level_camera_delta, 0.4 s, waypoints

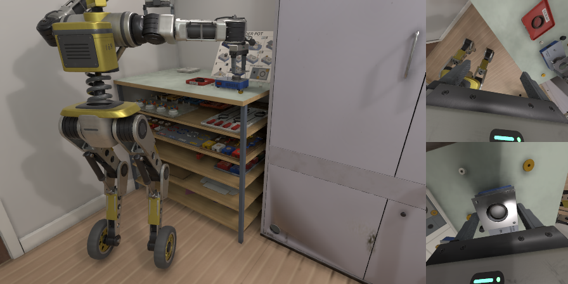R 126 210 1358, 0 100 0, -59 0 -81, 83. L -252 -10 1361, 0 100 0, 100 0 2, 110. Base. Camera 1156, -1 41 91, 100 3 0

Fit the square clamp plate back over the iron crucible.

R492500506500499500490 L500500500 B500500500
